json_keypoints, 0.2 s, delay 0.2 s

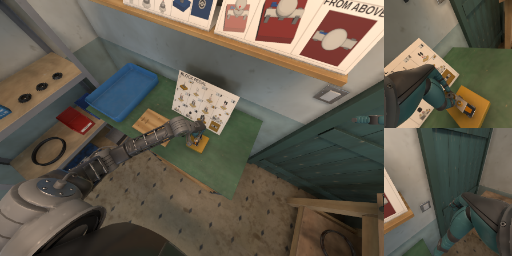R 539 -258 612, 49 29 -82, 50 -87 0, 96, tips 15 -12 123, 21 106 124, 4 106 125, -13 107 122. L 492 150 149, 1 0 -100, -90 43 -1, 10, tips 15 -29 124, 15 -65 126, 7 -44 74, -10 -40 66. Base. Head 31 64. Camera 213 31 847, 38 22 -90, 51 -86 0
{"right": {"points": [480.0, -292.5, 710.8, 510.1, -207.8, 612.4, 568.2, -308.2, 612.1], "thumb": [14.9, -12.0, 123.1], "index": [21.1, 105.7, 124.2], "middle": [3.9, 106.3, 125.3], "ring": [-12.5, 106.7, 121.6]}, "left": {"points": [491.2, 150.4, 269.0, 478.6, 156.7, 148.9, 505.6, 143.8, 149.1], "thumb": [15.1, -29.3, 124.5], "index": [15.3, -64.7, 125.7], "middle": [6.5, -43.7, 73.7], "ring": [-9.8, -40.3, 65.8]}, "base": [0.0, 0.0, 0.000], "head": [0.533, 1.115]}

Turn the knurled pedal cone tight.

{"left": {"points": [491.6, 149.6, 268.0, 482.8, 154.8, 148.0, 500.9, 146.0, 148.0], "thumb": [16.1, -37.4, 122.5], "index": [16.3, -56.3, 123.7], "middle": [6.5, -43.8, 71.8], "ring": [-9.8, -40.3, 63.9]}}
